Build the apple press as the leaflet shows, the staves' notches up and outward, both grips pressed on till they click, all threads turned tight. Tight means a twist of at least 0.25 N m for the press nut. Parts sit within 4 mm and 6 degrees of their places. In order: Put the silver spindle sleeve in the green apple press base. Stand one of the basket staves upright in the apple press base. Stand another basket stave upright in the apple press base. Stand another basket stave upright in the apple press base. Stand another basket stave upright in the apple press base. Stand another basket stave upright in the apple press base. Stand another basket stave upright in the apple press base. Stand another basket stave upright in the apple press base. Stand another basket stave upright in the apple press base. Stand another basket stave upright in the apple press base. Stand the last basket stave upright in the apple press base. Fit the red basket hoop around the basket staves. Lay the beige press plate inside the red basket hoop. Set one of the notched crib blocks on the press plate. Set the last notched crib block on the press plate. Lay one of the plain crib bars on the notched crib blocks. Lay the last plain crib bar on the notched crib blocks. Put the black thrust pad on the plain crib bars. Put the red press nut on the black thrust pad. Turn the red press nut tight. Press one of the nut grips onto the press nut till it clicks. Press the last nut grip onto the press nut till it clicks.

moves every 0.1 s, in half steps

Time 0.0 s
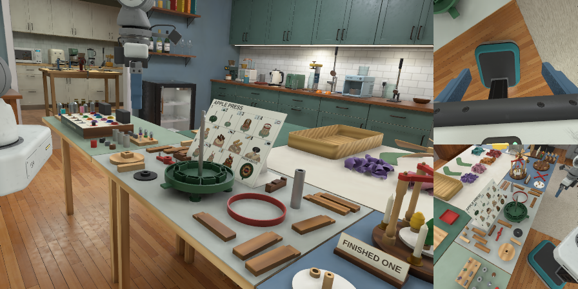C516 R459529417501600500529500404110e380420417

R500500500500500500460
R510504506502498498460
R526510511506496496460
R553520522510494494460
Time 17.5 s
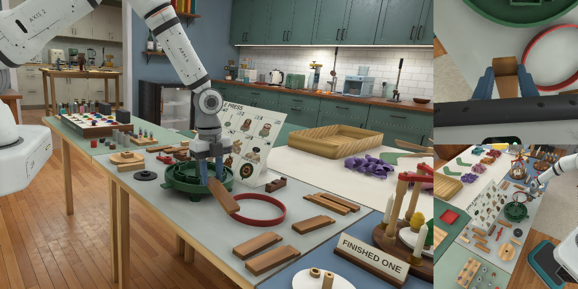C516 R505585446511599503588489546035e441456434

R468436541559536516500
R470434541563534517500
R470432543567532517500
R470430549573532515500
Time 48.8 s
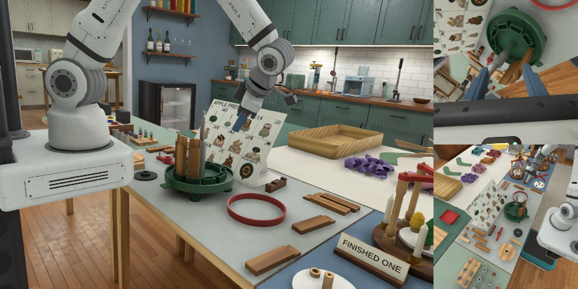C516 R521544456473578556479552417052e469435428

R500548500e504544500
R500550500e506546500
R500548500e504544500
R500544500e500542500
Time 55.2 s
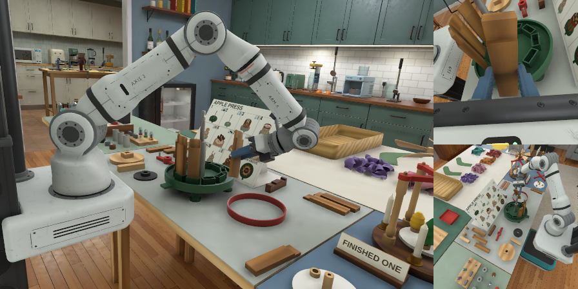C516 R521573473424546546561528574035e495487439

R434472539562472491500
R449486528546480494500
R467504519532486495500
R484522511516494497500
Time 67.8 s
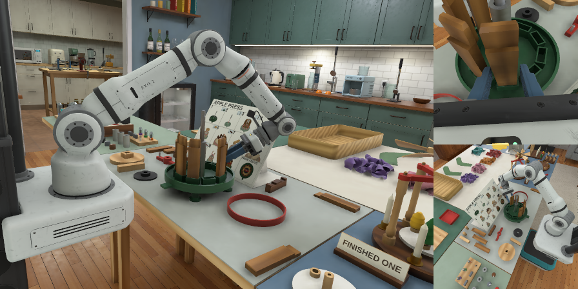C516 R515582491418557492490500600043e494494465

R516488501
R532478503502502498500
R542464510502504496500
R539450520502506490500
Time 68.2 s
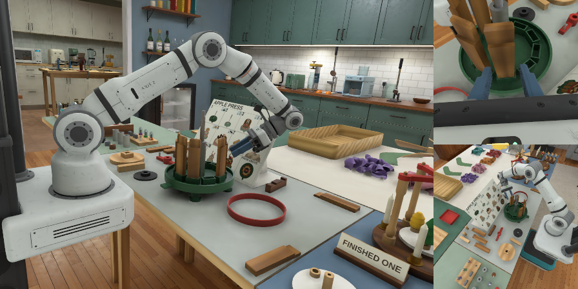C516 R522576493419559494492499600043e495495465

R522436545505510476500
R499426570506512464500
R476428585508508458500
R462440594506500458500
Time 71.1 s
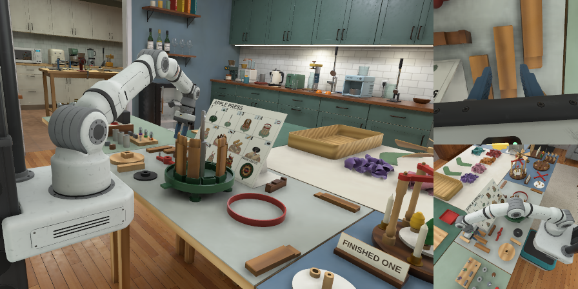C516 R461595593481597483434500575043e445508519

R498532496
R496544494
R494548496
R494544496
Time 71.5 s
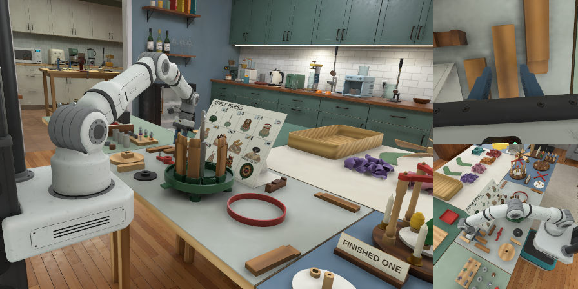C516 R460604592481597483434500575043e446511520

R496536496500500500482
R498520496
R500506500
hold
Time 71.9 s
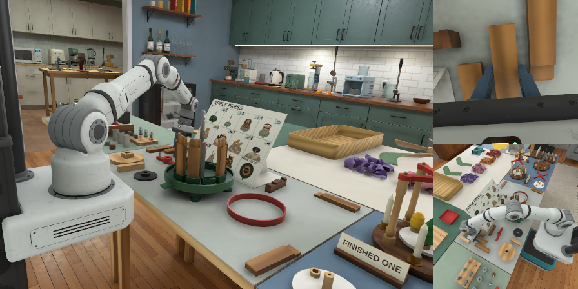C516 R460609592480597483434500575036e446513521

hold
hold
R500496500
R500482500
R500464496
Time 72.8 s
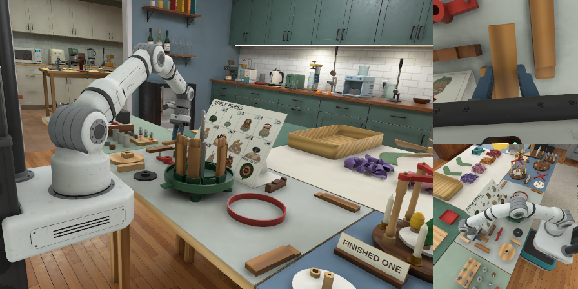C516 R459596585493596475441516579035e441502517

R502448406467530439500
R512452403471532437500
R524456403475536437500
R530460403477540437500
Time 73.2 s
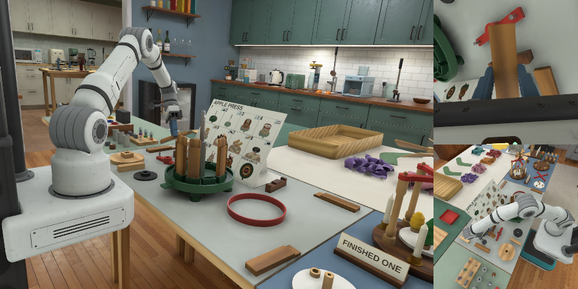C516 R461585565525585453477552582035e432490512

R538466402481542437500
R542470402483544437500
R546472402485546439500
R546474402488546440500
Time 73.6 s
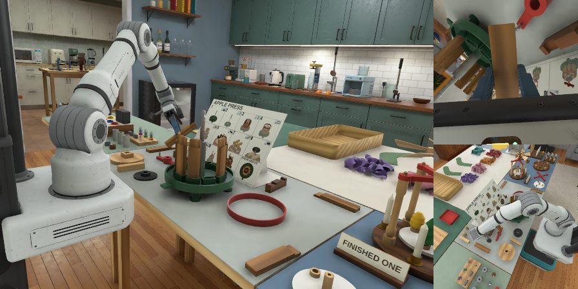C516 R470579544541563433529560574035e432487509

R546472404491544438500
R546472404495542436500
R544472408499540436500
R542474410501536436500
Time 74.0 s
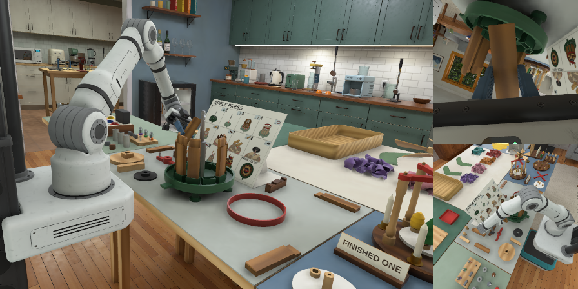C516 R479573524541542419573538556035e437485506

R537476418503530440500
R529482431504524448500
R520496451502516462500
R513512467501510476500
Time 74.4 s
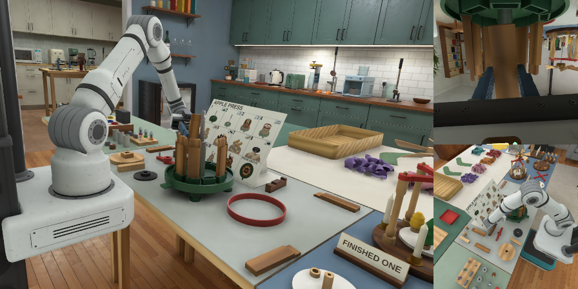C516 R486570509539529412591505542035e442483502

R505524484501506488500
R502528494500502496500
R500518500
hold
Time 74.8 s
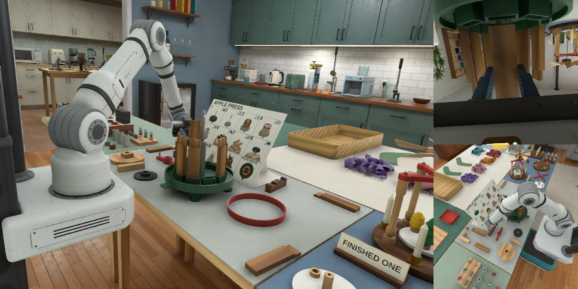C516 R487574507538526411592500540035e444486505

R500500500
hold
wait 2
R500500500
R500502502
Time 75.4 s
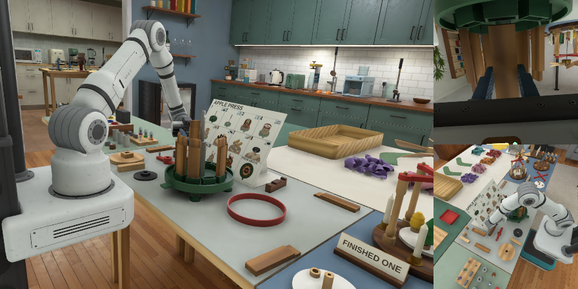C516 R487575507538526412592500540035e444486505

R500504502
R500506500
R500508500
R500510500
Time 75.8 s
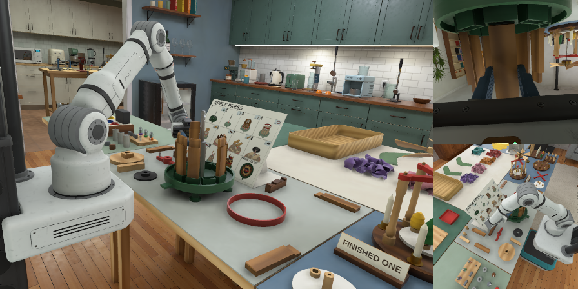C516 R487576507538526411592500540035e444487505

R500510500
R500510500
R500510500
R500510500
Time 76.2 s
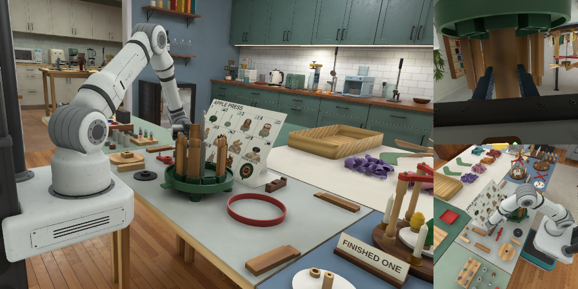C516 R487578507538526411592500540035e445488507

R500510500
R498510500
R498508500
R500508500
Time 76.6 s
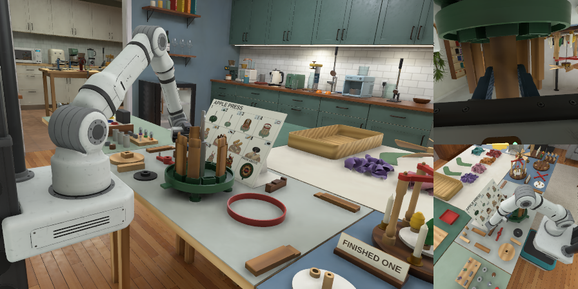C516 R487580508538526412592500540035e445490508

R500510500
R500510500
R500506500
R500502500
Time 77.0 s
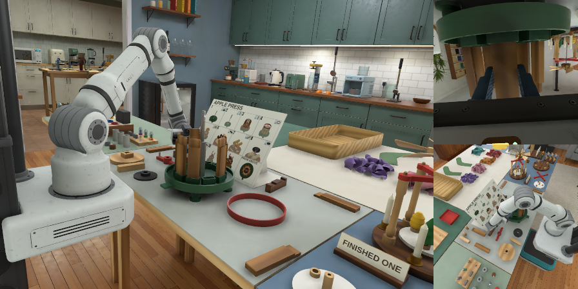C516 R487582508538526411592500540035e445491509

R500502498502500500500
hold
hold
R500500500
R500500500500500500500
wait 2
R500500500500500500510
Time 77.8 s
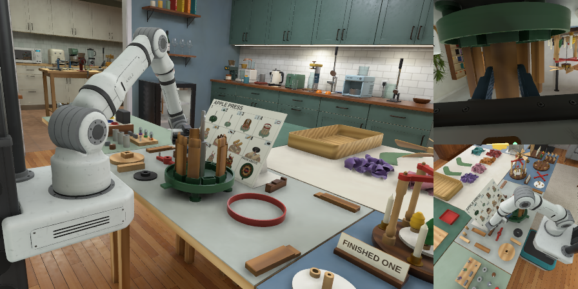C516 R487582507538527412592499540035e445491508

R500500500500500500508
hold
hold
R496498506
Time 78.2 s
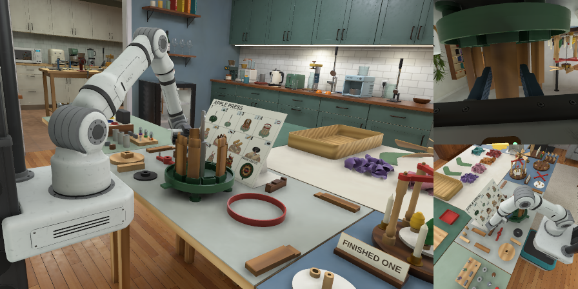C516 R487582508538527412592499540043e445491508

R491494522
R482490543502500498500
R471488561506504498500
R459492578516510495509
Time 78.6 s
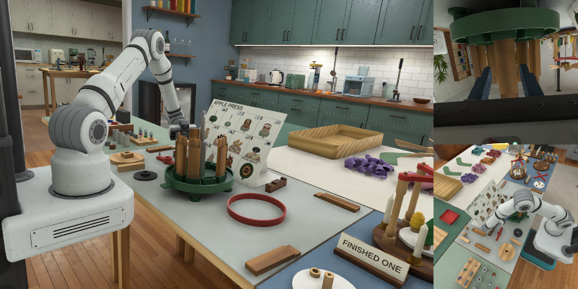C516 R482580518537529412593497538043e442493511

R450506594532520491500
R442518605545532486500
R438526609551540486500
R436530609551546486500
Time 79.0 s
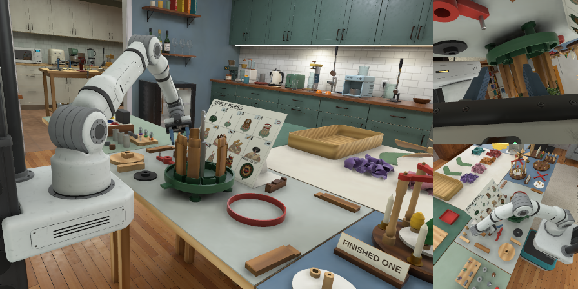C516 R469584540520554419597480511052e439497515

R437528613550552490500
R437526615546554494500
R437524617542556498500
R435524617540556500500
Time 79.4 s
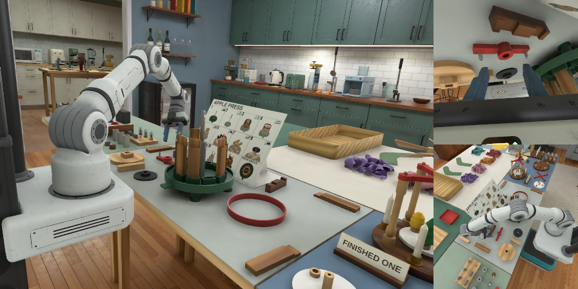C516 R455589565494578437592479466052e439504519

R439522619538554502500
R443520612536550504500
R452518598532544507500
R463514578526536505500
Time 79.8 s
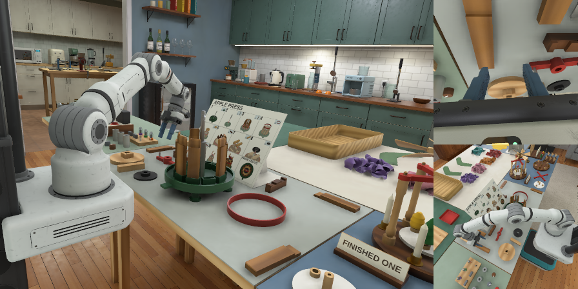C516 R444593587474589463575494434052e439511522

R474512555518528503500
R483512535510518504500
R493506516
hold
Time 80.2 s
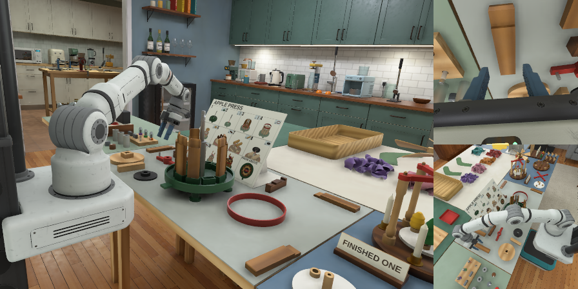C516 R441595593469591472567500426052e439514523

R500498500502500500500
hold
hold
R500518496
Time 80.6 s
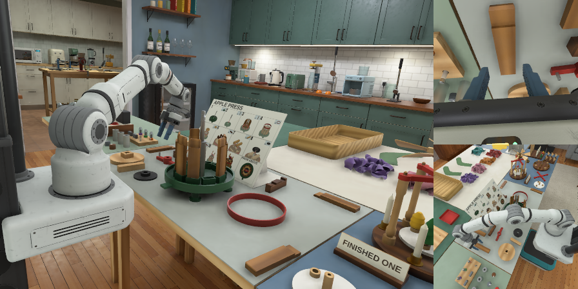C516 R441595593469591472567501426052e439513523

R496534492
R494546490
R494548492
R494544492
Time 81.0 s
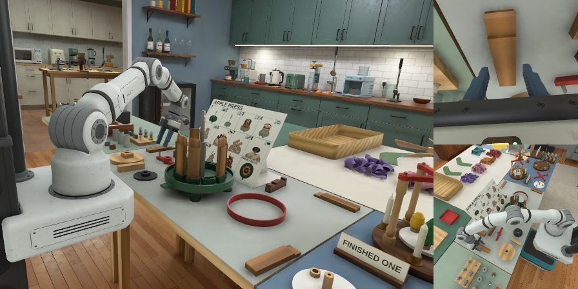C516 R440604592469591472568501426052e439515524

R496536494500502498473
R498518498
R498506500500500500500
hold
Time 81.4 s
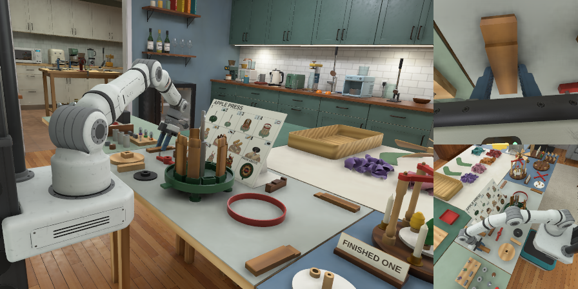C516 R439609591469591472567500426036e438517525

hold
R500498498
R500496498
R500480500
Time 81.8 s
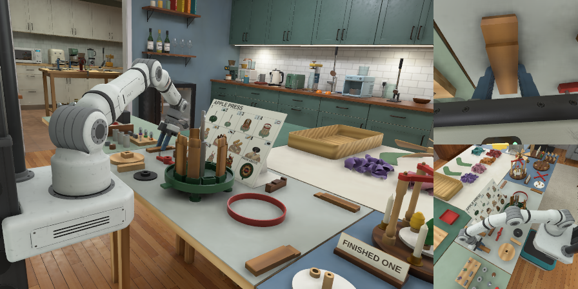C516 R439608591469591472567500426035e438516525

R502464498500500498500
R507454480494504488500
R514452457485510477500
R523454433480516461500
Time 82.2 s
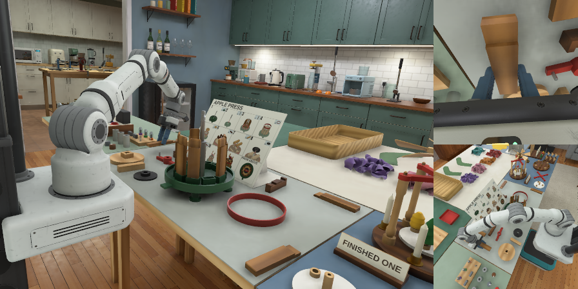C516 R442599585479592468562487423035e437508522

R532458411476522447500
R536458396478524441500
R538458394481524439500
R534458393487526438500
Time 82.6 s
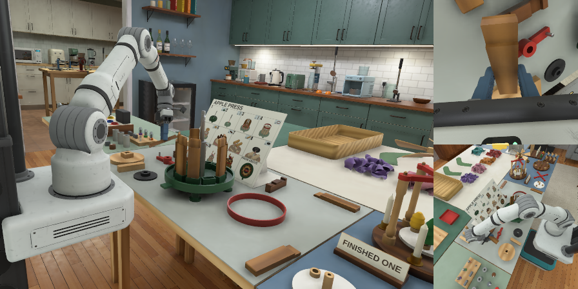C516 R449590564511589456535455418035e431491513

R530456393491526438500
R530456393497526440500
R530458393502526442500
R532460393506526442500
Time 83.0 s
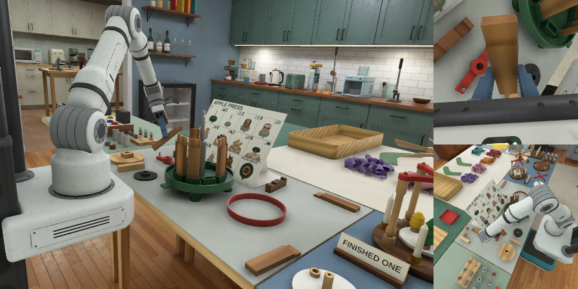C516 R456581541538578450496448415035e425477501

R534462393508526444500
R542464394512524443500
R550466398516522441500
R554466402518518441500
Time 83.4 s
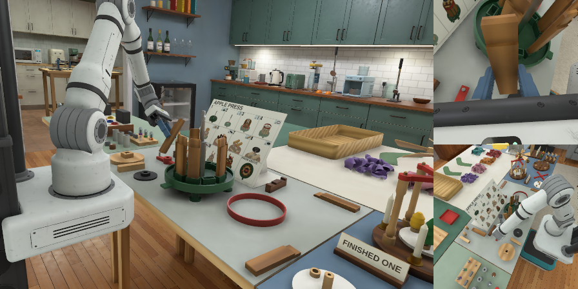C516 R465574519559562449462466414035e423468489

R554466406520514443500
R553472418520510449500
R545480432520506455500
R534498453515504467500
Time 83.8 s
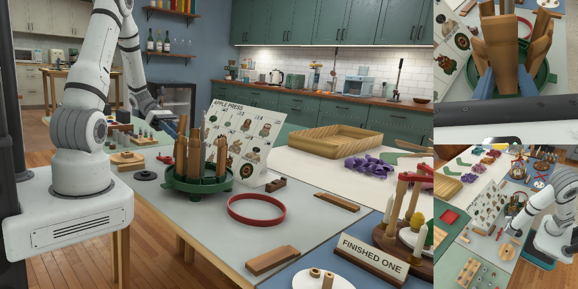C516 R475569503575546453450495414035e424463481

R523516469509502478500
R511528488506500490500
R502530496
R500520500500500500500
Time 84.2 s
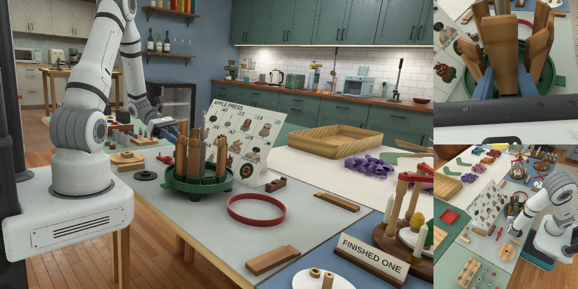C516 R477574500578542454449501414035e425466486

hold
R500500500
hold
hold
R498500498
